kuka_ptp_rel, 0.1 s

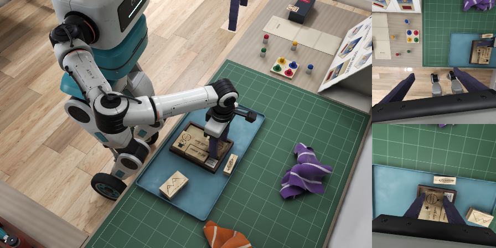R joints 92 42 -97 84 -88 85 52, 531 -250 867, 1 0 -100, -17 -98 0, 58. L joints 128 21 -104 78 -56 98 -125, 470 102 1119, 0 0 -100, 0 -100 0, 128. Torso joints 321. Camera 667 -908 1865, -21 56 -80, 94 35 0

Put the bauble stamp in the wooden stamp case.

R: PTP_REL {A1 -0.17, A2 -0.13, A3 -0.16, A4 -0.06, A5 -0.14, A6 0.03, A7 0.03}
R: GRIP(68.1)
